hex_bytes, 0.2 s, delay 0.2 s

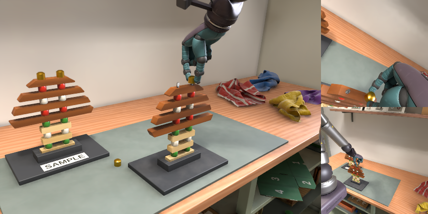R 85 146 644, 0 100 0, -42 0 91, 5, tips 12 32 124, 19 59 126, 7 45 70, -10 42 62, -22 41 56. Base. Camera 394, 1 33 94, 100 -4 0

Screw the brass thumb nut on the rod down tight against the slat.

800800800800800800E5D7F775D81D7E68A7826800800800800800800800800800800800800
